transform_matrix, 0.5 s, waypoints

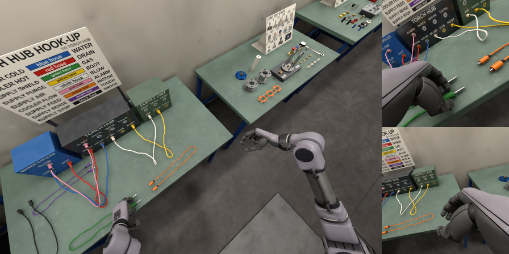R 420 -242 278, -28 63 -72, 95 27 -14, 23, tips 15 28 124, 22 66 125, 5 66 125, -11 40 66, -27 38 59. L 173 313 19, 12 -9 -99, -82 -57 -5, 22, tips 15 -28 124, 22 -66 126, 5 -64 125, -11 -40 66, -27 -37 59. Base. Head 0 64. Camera 222 0 873, 44 0 -90, 0 -100 0
right matrix: -0.101 0.953 -0.284 0.420 0.725 0.266 0.635 -0.242 0.681 -0.142 -0.718 0.278; gripper: 0.023; thumb: 0.015 0.028 0.124; index: 0.022 0.066 0.125; middle: 0.005 0.066 0.125; ring: -0.011 0.040 0.066; little: -0.027 0.038 0.059
left matrix: 0.561 -0.819 0.118 0.173 -0.816 -0.572 -0.087 0.313 0.139 -0.047 -0.989 0.019; gripper: 0.022; thumb: 0.015 -0.028 0.124; index: 0.022 -0.066 0.126; middle: 0.005 -0.064 0.125; ring: -0.011 -0.040 0.066; little: -0.027 -0.037 0.059
base: 0.000 0.000 0.000
head: 0.000 1.116

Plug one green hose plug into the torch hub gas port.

right index: 0.023 0.066 0.125; middle: 0.005 0.066 0.126; ring: -0.012 0.040 0.066
left matrix: 0.565 -0.818 0.107 0.177 -0.813 -0.574 -0.096 0.303 0.140 -0.033 -0.990 0.017; gripper: 0.023; middle: 0.005 -0.066 0.126; ring: -0.012 -0.040 0.065; little: -0.027 -0.038 0.058
head: 0.001 1.116
